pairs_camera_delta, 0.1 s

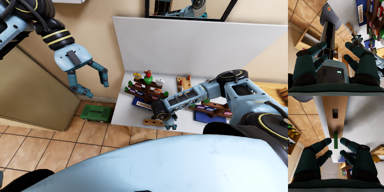R 179 168 605, 50 48 72, 10 -86 50, 19, tips 19 -18 131, 19 17 131, -19 18 131, -19 -18 131. L -165 -31 330, 29 72 63, 73 -59 34, 43, tips 19 29 131, 19 -30 131, -19 -30 131, -19 29 131. Base. Head -14 60. Camera 661, 0 -50 -87

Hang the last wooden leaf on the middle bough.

R: position x=+0 y=+2 z=+2 rotation rx=+0.0 ry=-0.2 rz=+0.0 index index_x=+0 index_y=+0 index_z=+1 middle middle_x=+0 middle_y=+0 middle_z=+0 ring ring_x=+0 ring_y=+1 ring_z=+0 | L: position x=+0 y=+0 z=+0 grip=+1 index index_x=+0 index_y=+0 index_z=+0 middle middle_x=+0 middle_y=+1 middle_z=+0 ring ring_x=+0 ring_y=+0 ring_z=+0 | base forward=+0 left=+0 turn_left=+0.0
